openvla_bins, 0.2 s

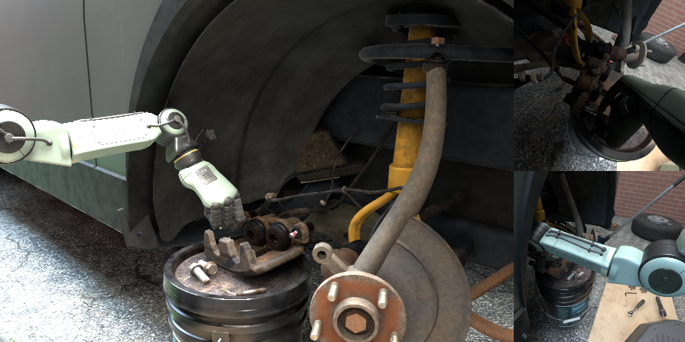R -69 130 1183, 13 87 47, 67 28 -69, 0, tips 22 46 128, 24 70 131, 8 54 76, -13 52 67. Camera 833, 1 -97 -25

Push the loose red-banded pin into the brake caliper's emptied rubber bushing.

128 128 127 128 128 128 0 128 128 128 128 128 128 128 128 128 128 128 128
